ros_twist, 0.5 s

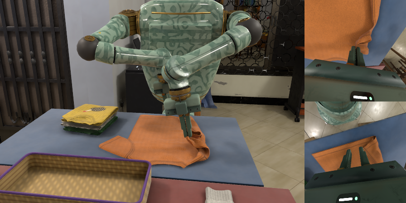R 286 -19 53, 0 20 -98, 1 98 20, 24. L 550 53 64, 8 21 -97, 4 98 22, 3. Base. Camera 1334 49 437, -94 -13 -32, -14 99 0

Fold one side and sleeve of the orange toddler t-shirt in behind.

right_twist: {linear: {x: 0.000, y: 0.000, z: 0.000}, angular: {x: 0.00, y: 0.00, z: 0.00}}
right_gripper: {position: 0.024}
left_twist: {linear: {x: 0.010, y: -0.083, z: -0.012}, angular: {x: 0.14, y: -0.08, z: -0.33}}
left_gripper: {position: 0.002}
cmd_vel: {linear: {x: 0.000, y: 0.000}, angular: {z: 0.000}}
